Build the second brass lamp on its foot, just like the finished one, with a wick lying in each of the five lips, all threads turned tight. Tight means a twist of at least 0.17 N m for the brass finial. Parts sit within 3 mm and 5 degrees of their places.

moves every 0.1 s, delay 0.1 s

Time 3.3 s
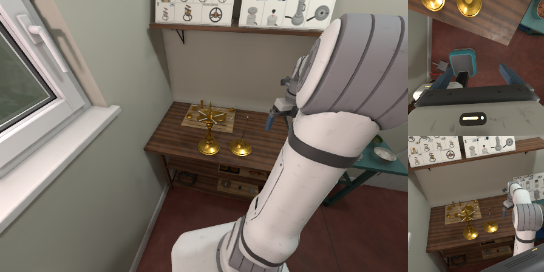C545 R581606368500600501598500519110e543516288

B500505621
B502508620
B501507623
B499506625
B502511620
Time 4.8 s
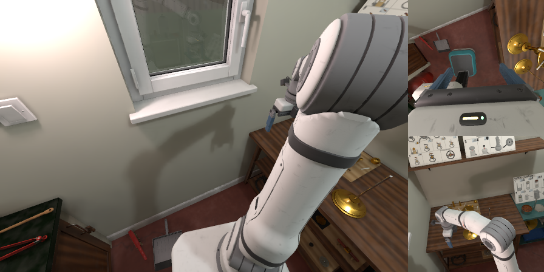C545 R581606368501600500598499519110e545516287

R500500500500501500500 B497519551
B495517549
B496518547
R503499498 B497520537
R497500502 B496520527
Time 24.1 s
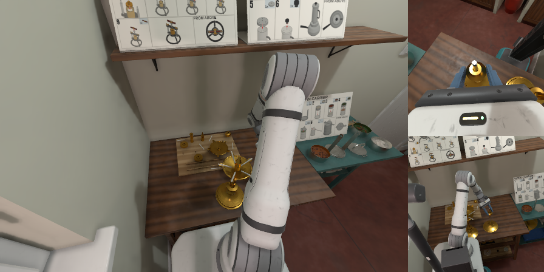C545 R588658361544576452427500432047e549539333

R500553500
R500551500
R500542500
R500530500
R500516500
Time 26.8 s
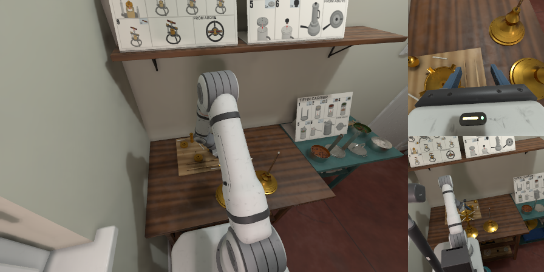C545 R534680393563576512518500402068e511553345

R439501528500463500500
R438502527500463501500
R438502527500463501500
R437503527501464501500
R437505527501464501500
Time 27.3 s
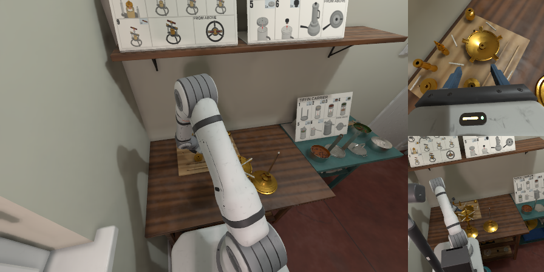C545 R501681407542577549576499435068e497553340

R438506526500465501500
R442508525500468501500
R448509524500471501500
R465510518500479500500
R482508512500486500500
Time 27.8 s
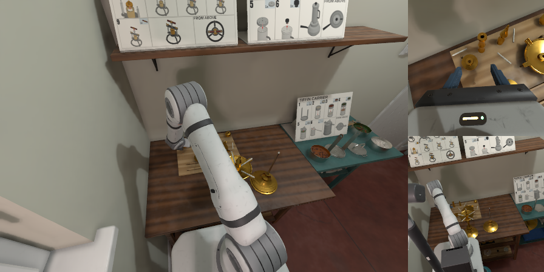C545 R471685420508577564599500488068e490559341

R494505507500493501500
R499502504
hold
hold
hold
hold
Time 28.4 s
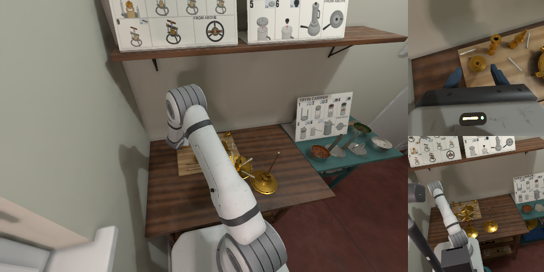C545 R468687422502577564600500497068e490562343

R501506505
R502514510
R503521514
R502522516
R502521515
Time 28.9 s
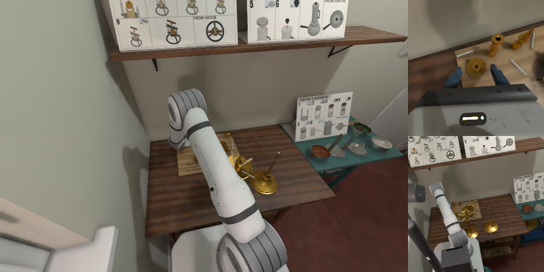C545 R469693427502577564600500496068e490567346

R501518512
R501511507
R500504503
hold
R500500500
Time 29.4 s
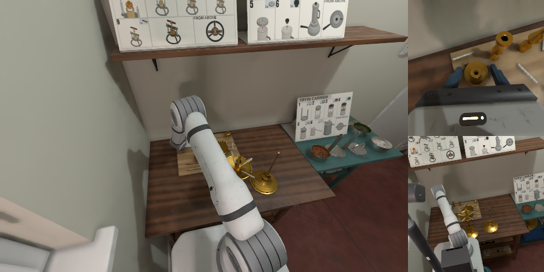C545 R469700431502577564600500497068e490575350

R500500500500500500473
hold
hold
hold
hold
hold
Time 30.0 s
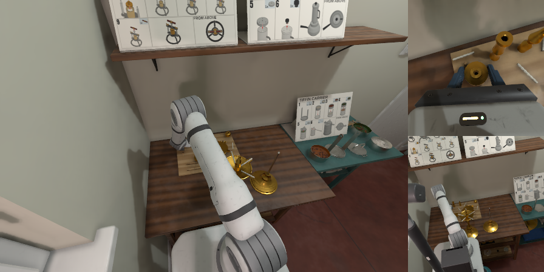C545 R469700431502577564600500497055e490575350

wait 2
R501492499500501500500
R504482498500504500500
R517468492501511500500
R531460484501518500500
R541456479500523500500
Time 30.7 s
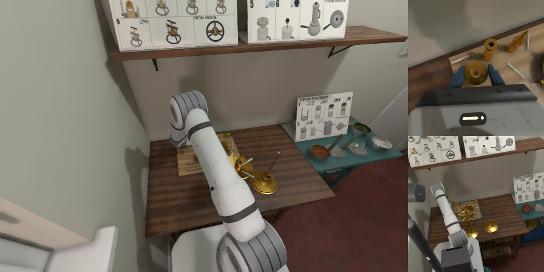C545 R474691429509576564599500486055e491569348

R546457476499525500500
R549458474500527499500
R551459472500528499500
R552461471500528499500
R552463471500529500500
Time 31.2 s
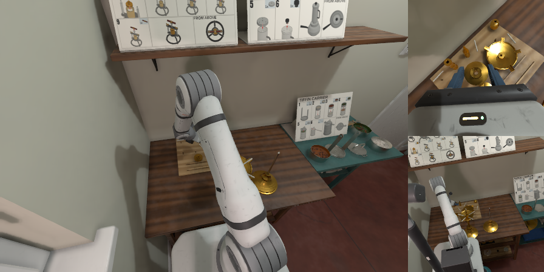C545 R498669416537577553582500442055e499550337

R552464470500530500500
R553465469500530500500
R553467469500530499500
R554468468499531499500
R553469467499531499500
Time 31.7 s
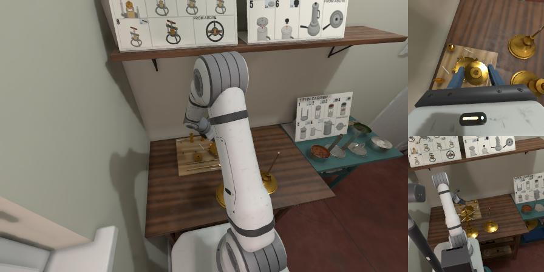C545 R526651400558577527541501409055e511536328

R553470467500531500500
R554472467500531500500
R554474466500531499500
R554476466500531499500
R554477466500530499500
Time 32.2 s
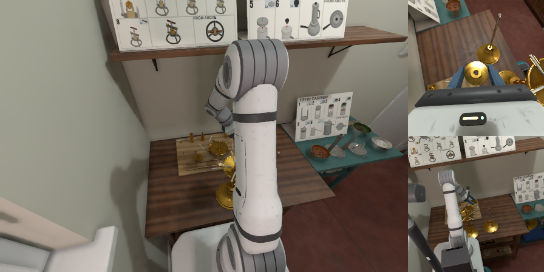C545 R554637382563577491486500401055e524529320

R555480466499529499500
R554485466499528499500
R550491468500527499500
R545497472500524499500
R531504480500519499500
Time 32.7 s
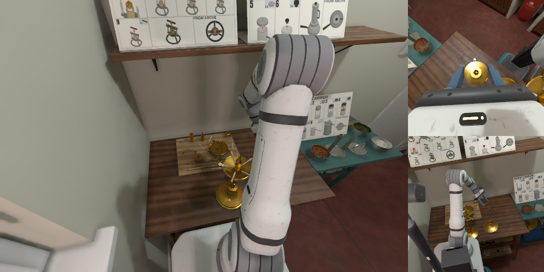C545 R581630365551577461439500421055e539526316

R517508489500513500500
R507506496500507499500
R503502498
R501500499
hold
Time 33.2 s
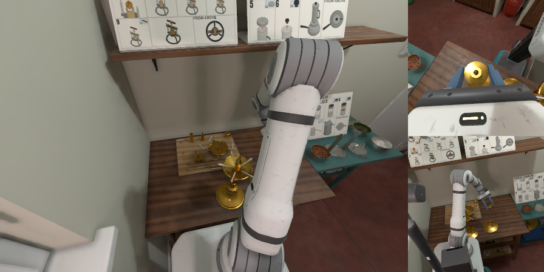C545 R588633360544577453427500432055e545528318

hold
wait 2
R500503499
R501507499
R501508499
R500508500
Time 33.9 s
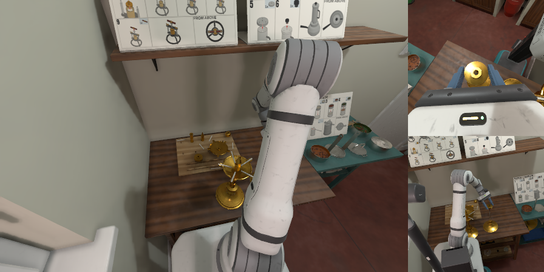C545 R589635360544577453427500432055e545529319

R500512500
R500519500
R500532500
R499544500
R499551500
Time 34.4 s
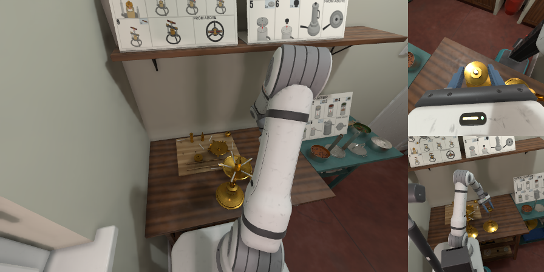C545 R589647360544577453427500432055e547532325

R500552501
R500552500
R500550500
R500541500
R500530500
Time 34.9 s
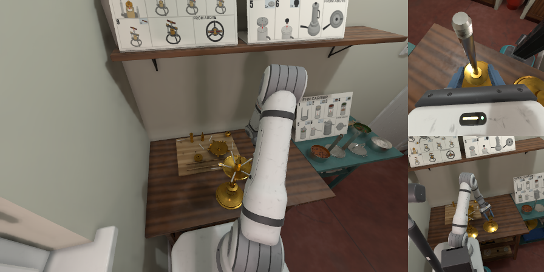C545 R589675360544576453427500432055e551547341

R499516500
R500507500500500501513
hold
hold
hold
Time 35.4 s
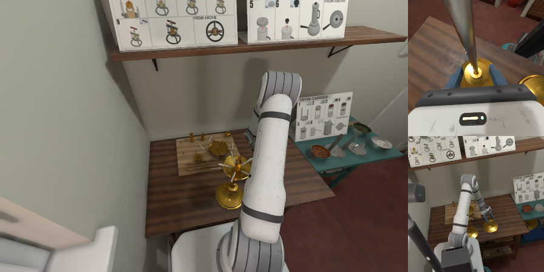C545 R589681360544577453427500432066e552553346

R499500500
hold
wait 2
R494494506
R487488514
R480482522500497500500
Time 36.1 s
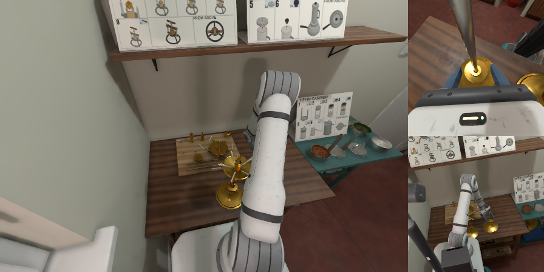C545 R587679362544577453427500432068e551553346

R475479526500494500500
R467480531500485500500
R458485535500476500471
R452489537500470500500
R450493536500468500500
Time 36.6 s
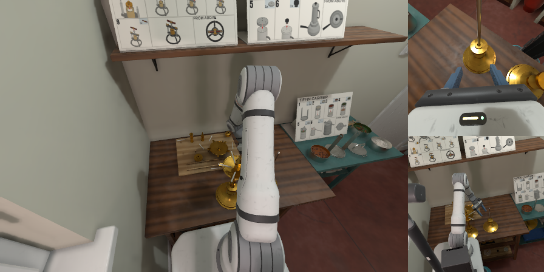C545 R569670378555577467448500415060e538549345

R449496536500466500500
R448498536500465500500
R447500535501465500500
R446502534501466501500
R445503534500467501500
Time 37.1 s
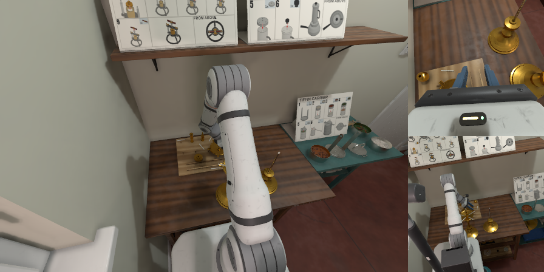C545 R542669397564576505508500400039e517548342

R444504534500468500500
R443505533500470500500
R443506531500473501500
R444507531500477501500
R445509531501482501500
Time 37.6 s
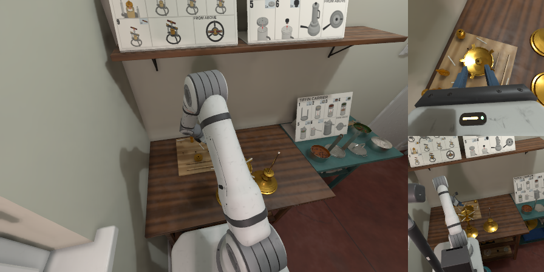C545 R511671414552577537559499419039e503551341

R445510530501490501500
R447511529
R451513528500500500500
R457516526
R471515520
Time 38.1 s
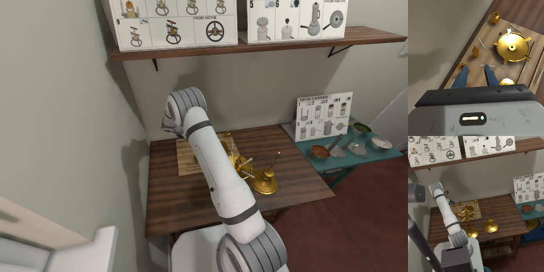C545 R483677430547577544568500427039e490565345

R486512513
R495507506
R498503502
hold
hold
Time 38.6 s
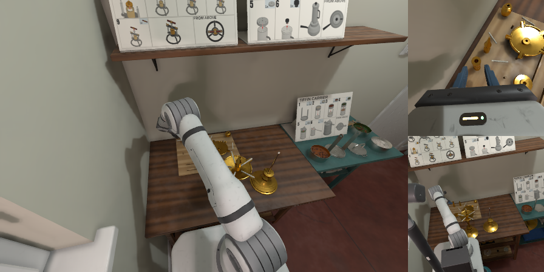C545 R477682435547577544568500427039e485576348

R501500500
hold
R501501501
R504507503
R507514505
R509520507
R511522509
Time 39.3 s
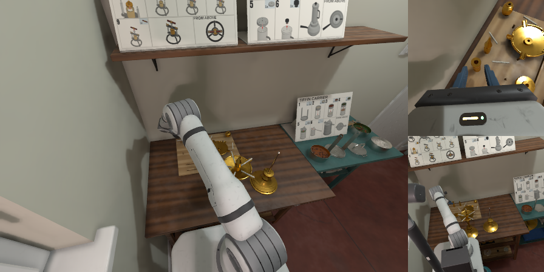C545 R479685436547577544568500427039e486578350

R511522509
R509519507
R505511504
R502504502
hold
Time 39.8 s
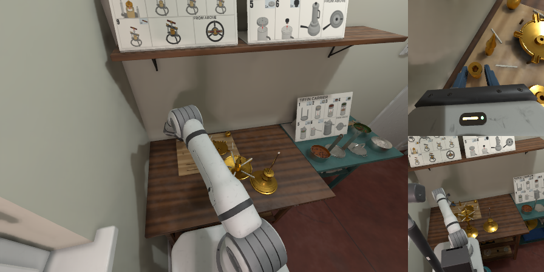C545 R483694440547577544568500427039e487586353

hold
R500500499500500500471
hold
R500500500
hold
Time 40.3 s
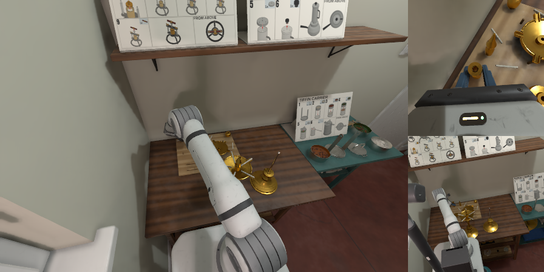C545 R483695440547577544568500427025e487587354

hold
hold
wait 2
R501491500
R502482499
R506475495500504500500
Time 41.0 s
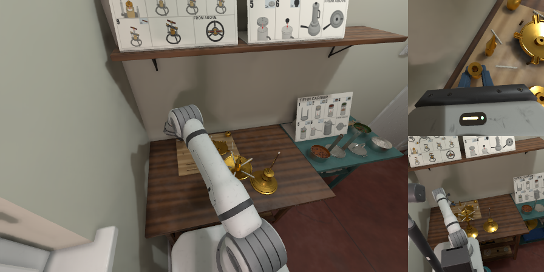C545 R483693440547577544568500427022e488586353

R514473489500510500500
R526470481500516500500
R538468473500521500500
R544467467500524500500
R546468464500525499500
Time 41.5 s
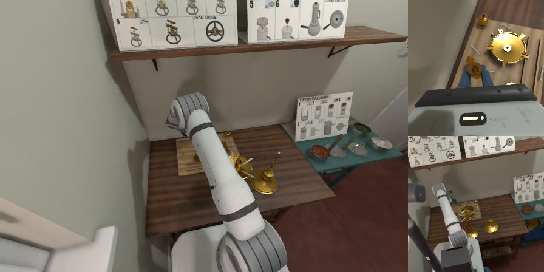C545 R496678431556577531548501412022e492573350

R547469463499526499500
R548469463499526500500
R547470463500526500500
R547471463500526499500
R547471463499525499500
